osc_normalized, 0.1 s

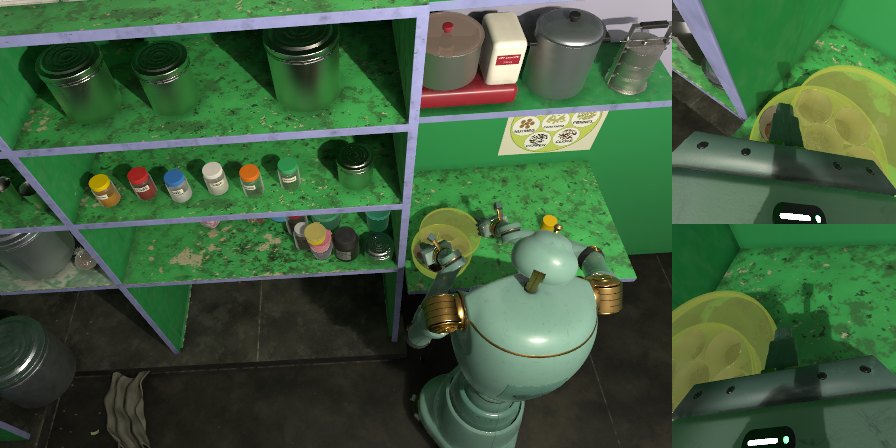R 553 -43 104, 76 27 -60, 33 -94 0, 0. L 461 194 106, 74 31 -60, 37 -93 -2, 0. Base. Camera -581 540 1800, 58 -1 -82, -10 -99 -6

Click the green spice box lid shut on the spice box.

[-0.053, 0.062, 0.000, 0.003, 0.004, 0.035, 0.99, -0.081, 0.047, 0.000, 0.001, 0.001, 0.030, 1.00, 0.000, 0.000, 0.000]
